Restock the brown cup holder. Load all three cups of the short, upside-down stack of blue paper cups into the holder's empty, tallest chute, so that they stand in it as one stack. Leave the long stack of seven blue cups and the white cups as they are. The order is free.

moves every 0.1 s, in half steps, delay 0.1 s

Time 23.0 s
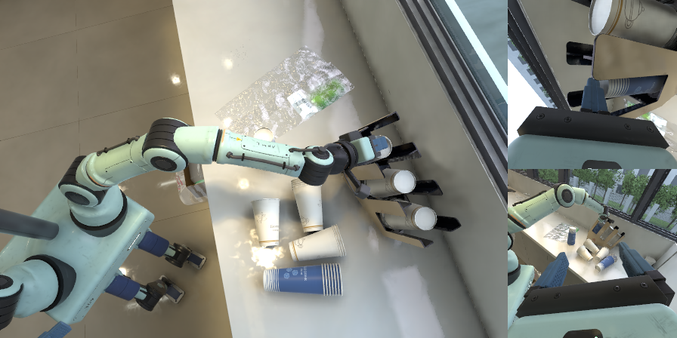C569 R408655228571515569568457440094e306619222 L562691334576550542441580512000e444650320

L486448471494504501500
L486460477
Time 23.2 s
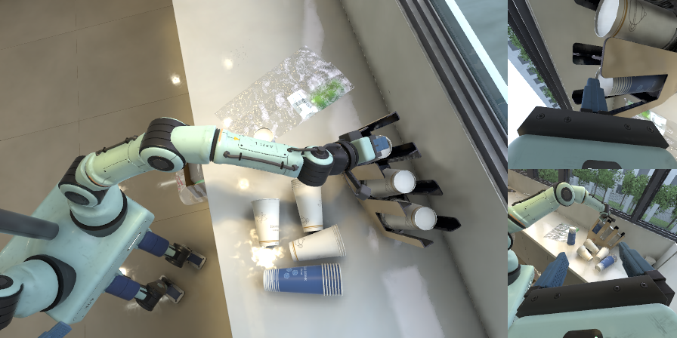C569 R408655228571515569568457440094e306619222 L561686332576550540441580511000e442648320

hold
hold
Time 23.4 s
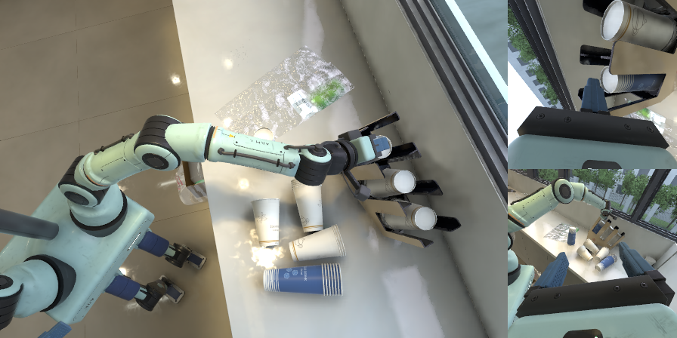C569 R408655228571515569568457440094e306619222 L560683330577551539441580511000e441646320

hold
hold
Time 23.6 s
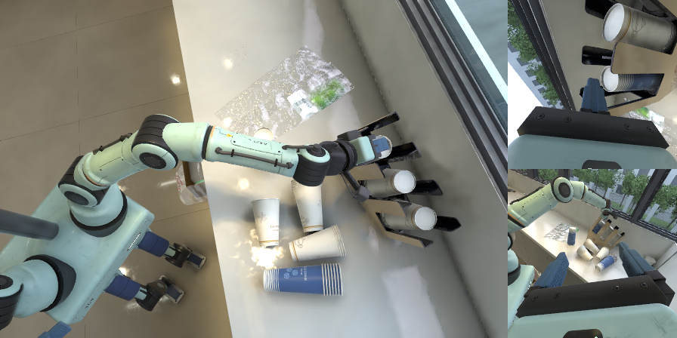C569 R408655228571515569568457440094e306619222 L560683330577551539441580510000e441646320

L494480491496504499500
L485462483488506500510
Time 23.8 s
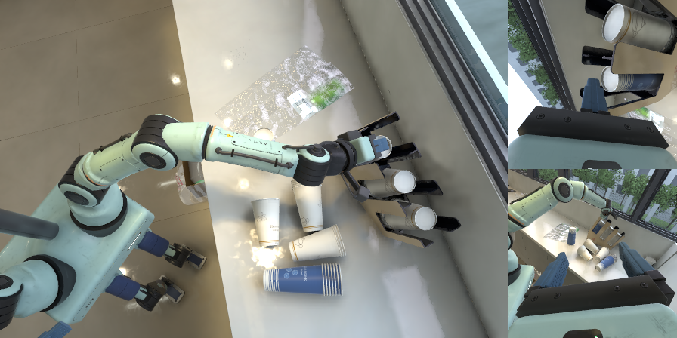C569 R408655228571515569568457440094e306619222 L560682330577551538441580510000e441646320

L471454482471508504509
L459462490453510509506
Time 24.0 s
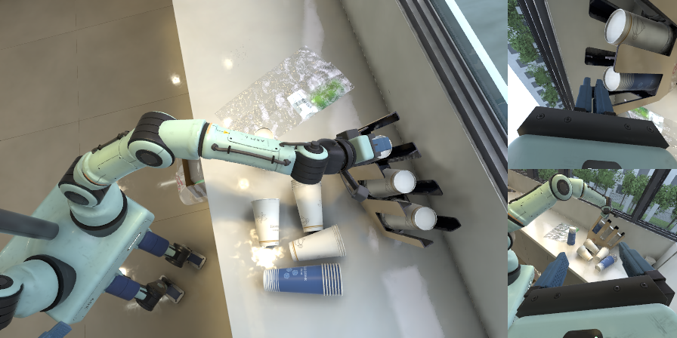C569 R408655228571515569568457440094e306619222 L558678328578553534441581507008e439643322

L451476498438514514500
L448486506429516518510
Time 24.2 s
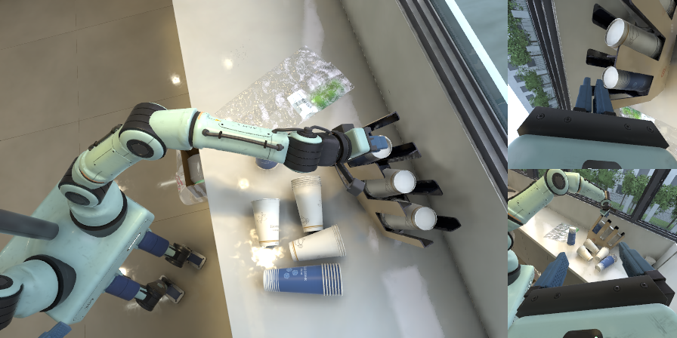C569 R408655228571515569568457440094e306619222 L554676328577560522439579496016e435639327

L438492512424514521500
L429494518423512525500
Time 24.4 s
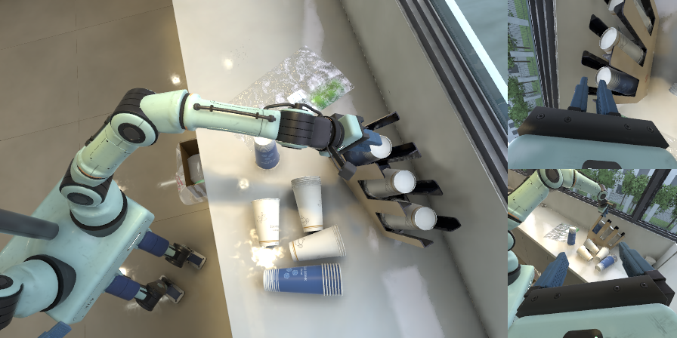C569 R408655228571515569568457440094e306619222 L549675328574567506434573482020e432637333

L418498524425510530500
L409502528426508532516
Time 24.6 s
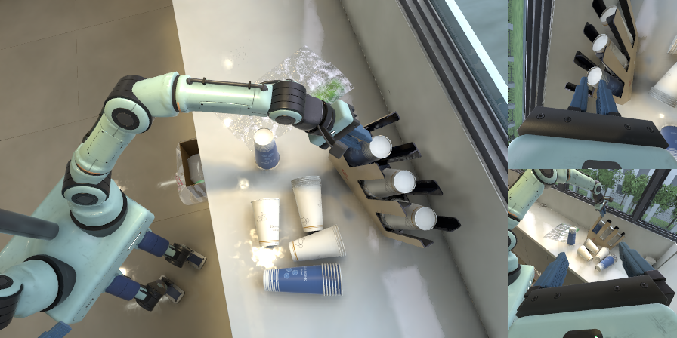C569 R408655228571515569568457440094e306619222 L543675330568572489428563470020e428636339

L399506533425502528500
L394512538424494523526e431472557
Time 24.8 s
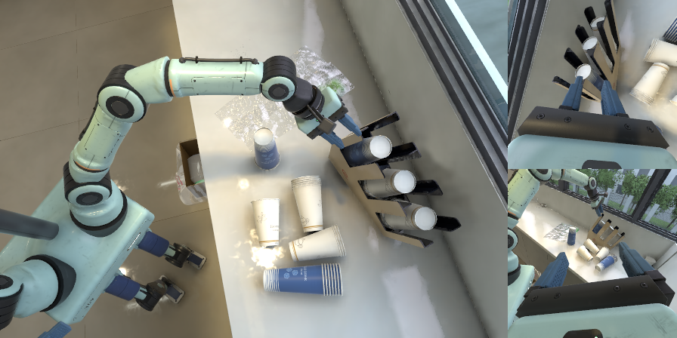C569 R408655228571515569568457440094e306619222 L535676333562574473423549459036e424634344

L391522543423484515500
L390532547427476510512
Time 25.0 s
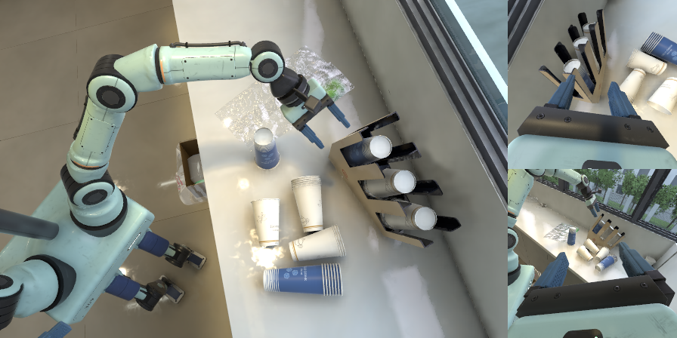C569 R408655228571515569568457440094e306619222 L526677336560569459423535447062e417631348

L394542550428472502500
L397548553432474494500
